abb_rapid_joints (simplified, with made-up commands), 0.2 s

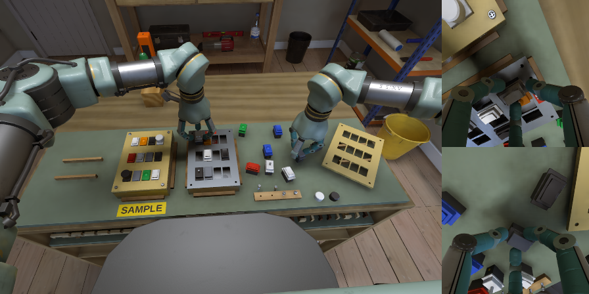R joints 85 50 -99 104 -124 94 9, 481 -275 54, 0 0 -100, -95 -31 0, 26, tips 0 -20 147, 18 11 147, -19 11 146. L joints 86 16 -94 85 -127 100 38, 542 36 86, 5 -1 -100, 100 -1 5, 33, tips 0 25 147, 21 -12 146, -22 -12 146. Torso joints 329. Base. Head -4 52. Camera 102 -7 581, 61 -4 -79, -7 -100 0
T_ROB_R: MoveAbsJ [85.1,50.4,-99.0,104.2,-124.2,93.5,8.8], v10, fine, tool0;
T_ROB_R: g_MoveTo 26.3;
T_ROB_R: Set_thumb [0.0,-20.0,146.9];
T_ROB_R: Set_index [18.4,10.6,146.8];
T_ROB_R: Set_middle [-19.1,11.3,146.5];
T_ROB_L: MoveAbsJ [86.4,15.7,-94.3,84.7,-126.6,99.8,38.4], v10, fine, tool0;
T_ROB_L: g_MoveTo 33.4;
T_ROB_L: Set_thumb [0.0,24.7,146.8];
T_ROB_L: Set_index [21.1,-12.3,146.4];
T_ROB_L: Set_middle [-21.8,-12.2,146.4];
Set_torso [329.0];
Set_base [0.0,0.0,0.0];
Set_head [-3.8,52.1];

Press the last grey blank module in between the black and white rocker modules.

T_ROB_R: g_MoveTo 22.0;
T_ROB_R: Set_thumb [0.0,-18.0,145.9];
T_ROB_R: Set_index [16.4,9.6,145.8];
T_ROB_R: Set_middle [-18.1,10.3,145.5];
T_ROB_L: g_MoveTo 33.2;
T_ROB_L: Set_index [21.2,-12.5,146.4];
T_ROB_L: Set_middle [-21.6,-12.3,146.5];
Set_base [-0.1,0.1,0.0];
